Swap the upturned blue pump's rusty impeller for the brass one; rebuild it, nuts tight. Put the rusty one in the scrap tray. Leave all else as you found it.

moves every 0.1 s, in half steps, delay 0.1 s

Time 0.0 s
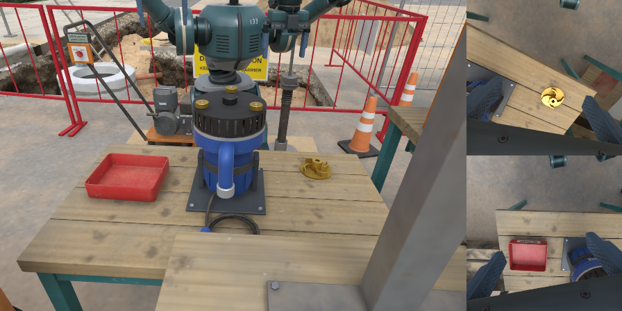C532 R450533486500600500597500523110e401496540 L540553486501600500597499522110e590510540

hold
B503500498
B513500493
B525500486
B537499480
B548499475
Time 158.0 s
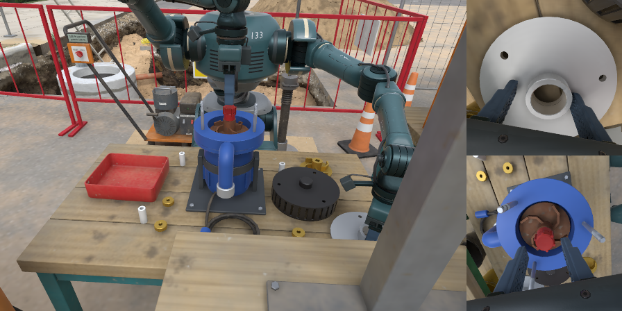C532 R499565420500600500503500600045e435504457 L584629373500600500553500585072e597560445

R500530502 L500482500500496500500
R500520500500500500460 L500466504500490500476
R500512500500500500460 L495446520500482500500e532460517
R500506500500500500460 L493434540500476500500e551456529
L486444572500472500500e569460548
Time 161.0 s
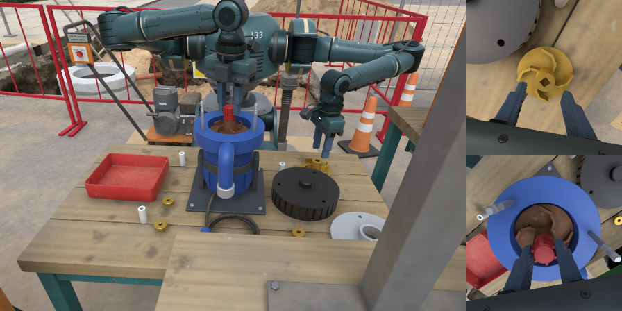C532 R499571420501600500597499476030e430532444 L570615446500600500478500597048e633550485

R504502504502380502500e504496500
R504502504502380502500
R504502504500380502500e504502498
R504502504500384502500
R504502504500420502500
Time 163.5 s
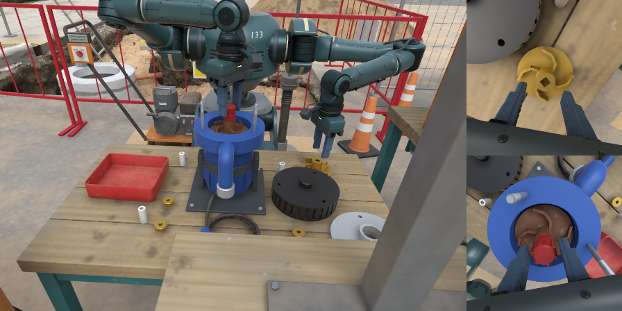C532 R500571420500600500420500439040e431517450 L570615446500600500478500597048e633550485

R500498500500620500500
R500498500500620500500
R500500500500620500500
R500500500498620502500e513466518
R500500500498620502500
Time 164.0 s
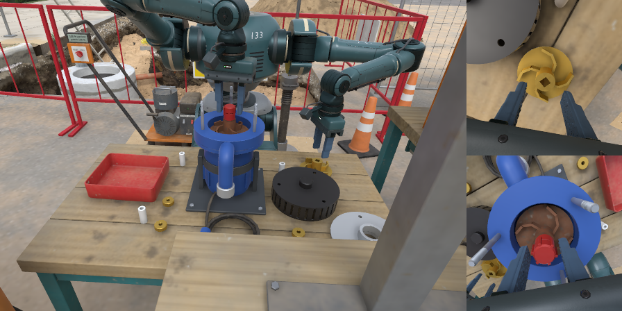C532 R500571420500600500411500545040e433509454 L570615446500600500478500597048e633550485

R500500500500620500500
R500500500500604498460
R500500500500520500500
R500500500500432500500
R500500500502388500500
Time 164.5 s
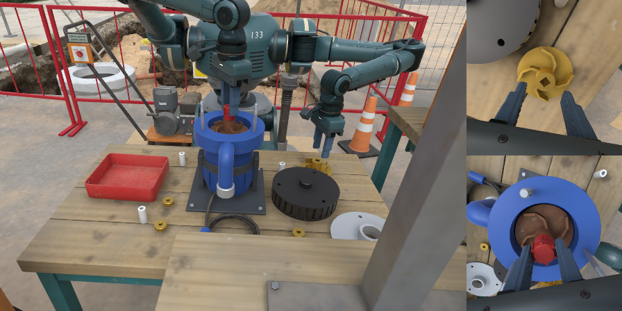C532 R500571420500600500445500583030e435505457 L570615446500600500478500597048e633550485

R500500500502380500500e488526484
R500500500502378500500
R500502500502378500500
R500502500502380500500
R500502500502378500500
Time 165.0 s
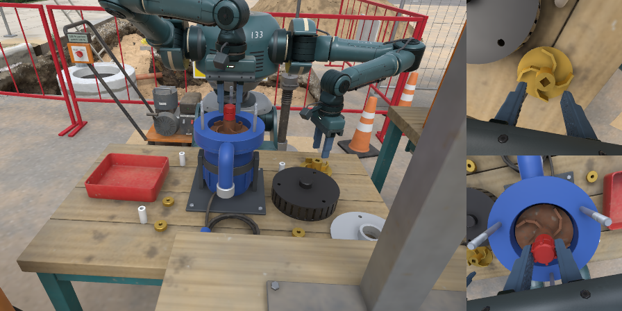C532 R500571420500600500403500476030e431514451 L570615446500600500478500597048e633550485

R500502500502378500500
R500502500502380502500e500522490
R500502500502380502500
R502502500502380502500
R502502500502378502500
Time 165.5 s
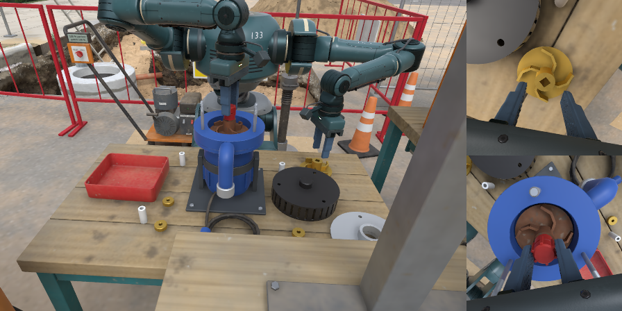C532 R499571420500600500468500405030e430520449 L570615446500600500478500597048e633550485

R502502500502378500500
R500502500502378500500e500518492
R500502500502378500500
R500502500502380500500
R502502500502378502500
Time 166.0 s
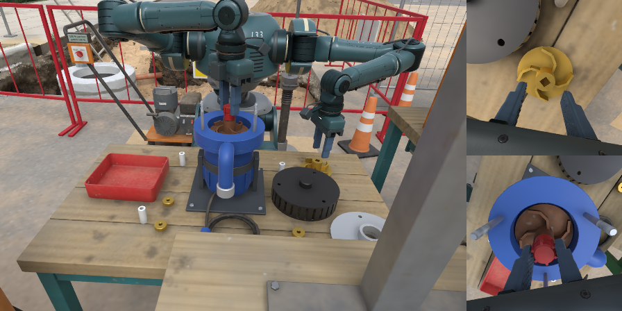C532 R499571420501600500579499439030e430527446 L570615446500600500478500597048e633550485

R500502500502378502500
R500502500502380502500
R500502500502380502500e504512496
R500502500502378502500
R500502500502378502500
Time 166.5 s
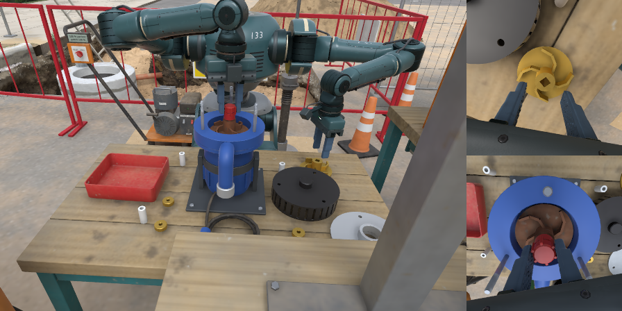C532 R499571420501600500590499545030e430532444 L570615446500600500478500597048e633550485

R500502500500388502500
R500502498500430502500
R500502498500474502500
hold
hold
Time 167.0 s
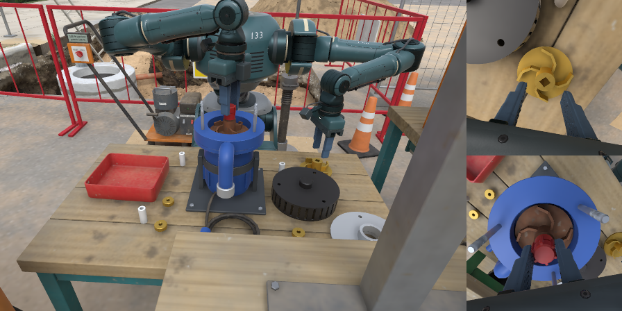C532 R499571420501600500553500585030e430534444 L570615446500600500478500597048e633550485

R500502500500550502510
R500502500500600502500
R500500500500620502500e498478506
R500498500500620500500
R500500500498622500500
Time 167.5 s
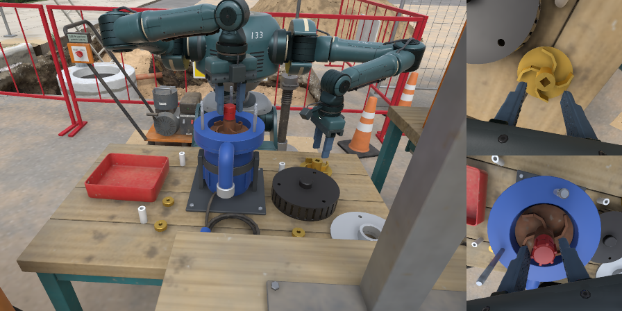C532 R499571420500600500598500520040e430530444 L570615446500600500478500597048e633550485

R500500500498622500500
R500500500500620500500
R500500500500620500500e500478508
R500500500500620500500
R500498500500620500500
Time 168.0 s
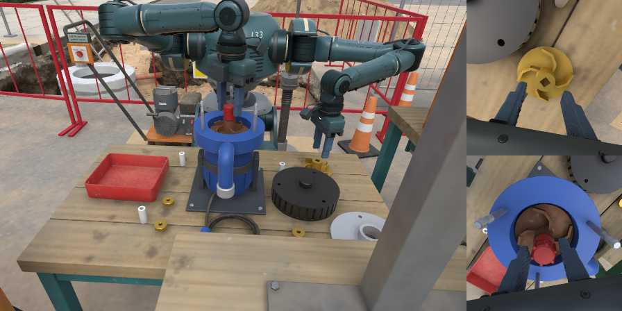C532 R499571420500600500561500421040e430526446 L570615446500600500478500597048e633550485

R500500500498622500500
R500500500498620500500e502474510
R500500500500620500500
R500500500500620500500
R500500500500620500500
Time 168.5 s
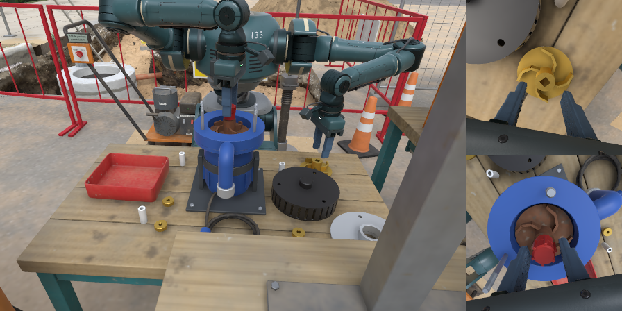C532 R500571420500600500454500411040e431520449 L570615446500600500478500597048e633550485

R500500500498620500500e504472514
R500500500498620500500
R500498502500620500500
R500500500500618500500
R500500498500620500500e510468516
